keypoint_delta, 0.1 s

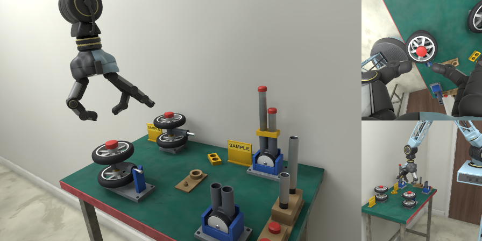R -229 197 662, 1 100 1, 88 -1 48, 39, tips 0 -32 159, 30 124 158, 0 30 160, -30 124 157. Camera 420, -4 33 94, 99 11 0

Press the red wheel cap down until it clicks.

R500484501496500496504500500t500499501i500501499m500501500r500501500
